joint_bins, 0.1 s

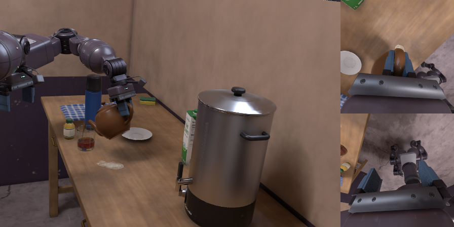R joints 128 36 -69 116 -70 91 -71, 452 83 1109, 0 0 -100, 0 -100 0, 94. L joints 86 103 -64 110 94 -59 19, 665 431 1020, 40 -10 -91, -23 -97 0, 17. Torso joints 143. Camera 1237 -794 1506, -29 90 -33, 93 34 10

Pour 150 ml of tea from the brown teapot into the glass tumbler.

128 128 128 128 128 128 128 255 128 128 128 128 128 128 128 0 128
